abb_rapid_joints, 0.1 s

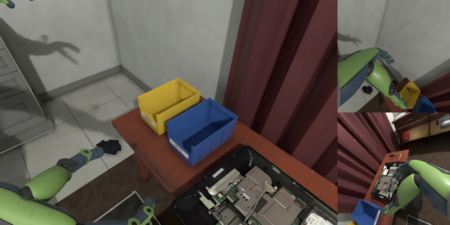R joints 2 3 -13 140 41 -32 34, 568 -400 405, 78 26 -57, 15 -96 -23, 92, tips 15 -12 145, 23 95 144, 6 95 144. L joints -18 3 2 133 72 -40 1, 606 177 523, 69 -43 -58, -48 -87 6, 118, tips 15 27 141, 23 -110 144, 6 -110 144. Torso joints 284. Camera 533 -563 669, 45 58 -68, 78 -63 -1
T_ROB_R: MoveAbsJ [1.7,3.3,-13.2,139.8,41.1,-32.1,33.6], vmax, fine, tool0;
T_ROB_R: g_MoveTo 92.2;
T_ROB_R: Set_thumb [15.3,-12.3,144.9];
T_ROB_R: Set_index [23.1,94.6,143.8];
T_ROB_R: Set_middle [6.1,95.1,143.7];
T_ROB_L: MoveAbsJ [-17.7,2.8,1.5,132.5,71.6,-39.6,1.3], vmax, fine, tool0;
T_ROB_L: g_MoveTo 118.1;
T_ROB_L: Set_thumb [15.1,27.5,140.9];
T_ROB_L: Set_index [23.2,-110.2,143.8];
T_ROB_L: Set_middle [6.1,-110.3,143.7];
Set_torso [284.0];

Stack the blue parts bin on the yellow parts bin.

T_ROB_R: MoveAbsJ [0.2,11.7,-11.5,136.6,35.2,-38.3,33.4], vmax, fine, tool0;
T_ROB_R: g_MoveTo 78.1;
T_ROB_R: Set_thumb [15.3,-7.2,143.2];
T_ROB_R: Set_index [23.1,82.5,143.8];
T_ROB_R: Set_middle [6.1,83.0,143.7];
